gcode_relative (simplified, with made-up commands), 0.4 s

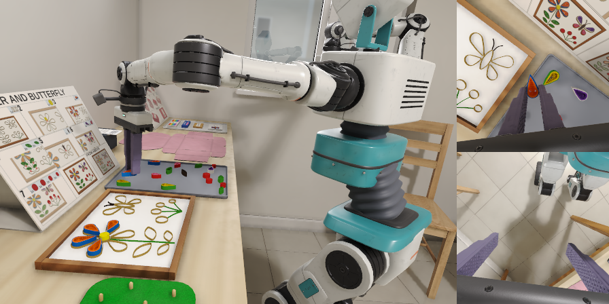R 312 -203 273, 0 0 -100, 0 100 0, 128. L 428 532 71, 1 0 -100, 100 7 1, 22. Base. Camera -318 856 370, 71 -65 -28, -65 -75 9

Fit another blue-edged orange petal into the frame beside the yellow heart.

T2 G91 G1 X-99.9 Y47.9 Z-1.6 A0.0 B0.0 C-6.6 S19.9
